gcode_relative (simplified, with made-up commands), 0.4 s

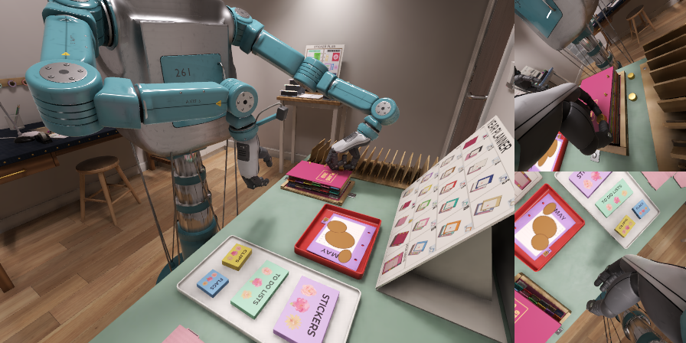R 389 2 131, -15 77 -62, 12 -61 -79, 30, tips 15 24 125, 21 70 126, 4 69 126. L 462 289 51, 1 0 -100, 70 72 0, 5, tips 19 -32 106, 18 -60 108, 7 -45 63. Base. Camera 794 -447 427, -63 64 -44, 72 69 -2

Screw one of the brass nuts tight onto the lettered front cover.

T2 G91 G1 X1.0 Y1.6 Z-0.7 A0.0 B0.0 C45.1 S13.5
T2 M100 (thumb) -0.4 5.5 0.2
T2 M100 (index) -1.5 -6.3 -0.1
T2 M100 (middle) 0.0 0.0 1.1
